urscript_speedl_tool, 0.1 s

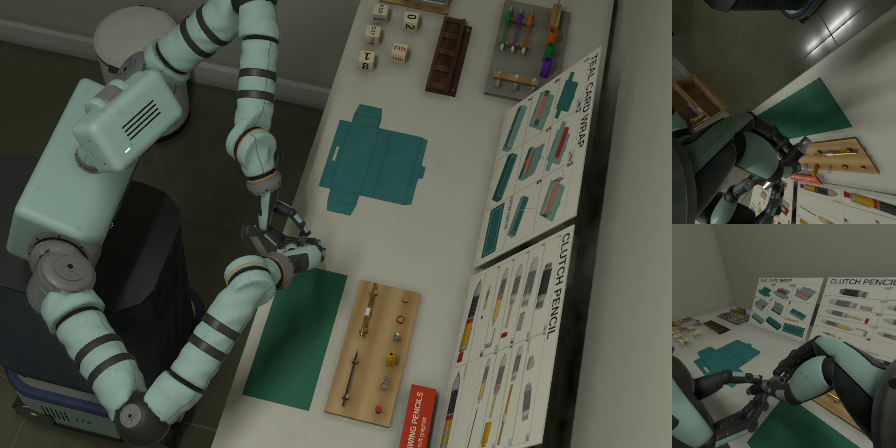R -23 1594 965, -5 68 73, 100 0 6, 9, tips 13 27 105, 18 49 106, 4 48 106. L -30 1627 1001, 83 42 -37, 56 -64 52, 10, tips 12 -26 105, 17 -49 105, 3 -48 105. Base. Camera 1777, 2 84 54, 100 -2 0

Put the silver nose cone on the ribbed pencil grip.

speedl(in_tool([0.006, -0.002, 0.000, 0.21, 0.18, -0.03]), a=5) # right
rq_move(255) # right
set_thumb([0.000, 0.000, 0.000]) # right
set_index([0.000, 0.000, 0.000]) # right
set_middle([0.000, 0.000, 0.000]) # right
speedl(in_tool([0.000, 0.000, 0.000, 0.00, 0.00, 0.00]), a=5) # left
rq_move(254) # left
set_thumb([0.000, 0.000, 0.000]) # left
set_index([0.000, 0.000, 0.000]) # left
set_middle([0.000, 0.000, 0.000]) # left
set_base([0.000, 0.000, 0.00])
